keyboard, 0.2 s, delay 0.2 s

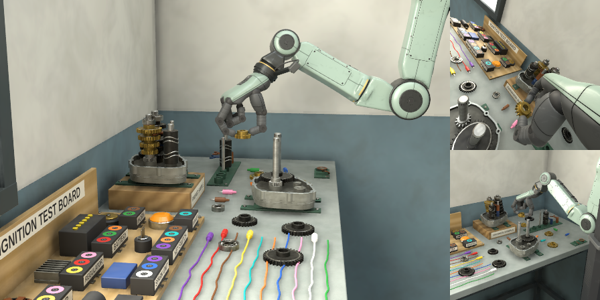R 42 300 1583, 1 100 -8, -96 -1 -26, 20, tips 23 29 129, 23 82 131, 8 54 76, -13 52 67. Base. Camera 457, 0 21 98, 100 0 0

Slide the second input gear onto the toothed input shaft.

> d25 r14 s32 q2 x15
